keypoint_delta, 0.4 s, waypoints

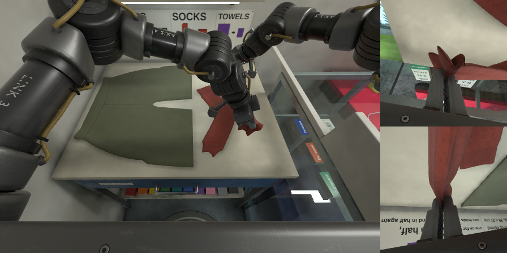R 174 434 631, -27 84 47, -86 0 -50, 4. L 209 433 320, 54 84 -5, 9 0 100, 4. Base. Head 0 54. Camera 701, 0 81 58, 100 0 0

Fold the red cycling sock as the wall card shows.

R482509498503499503495499498 L479509503500501505499501496 B500500500 E500500
